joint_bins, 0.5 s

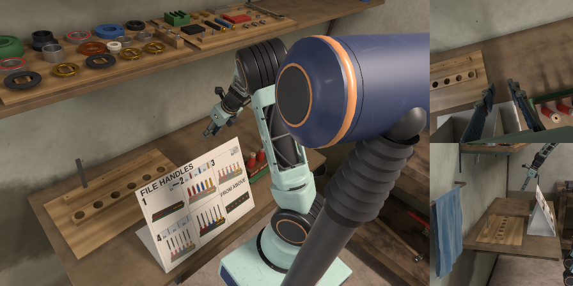R joints -22 25 -49 118 59 35 -74, 534 -118 219, 41 5 -91, 12 -99 0, 36. Torso joints 418. Base. Camera -155 450 942, 57 -50 -65, -59 -80 9

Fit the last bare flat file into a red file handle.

72 134 131 133 124 103 183 66 128 128 128 128
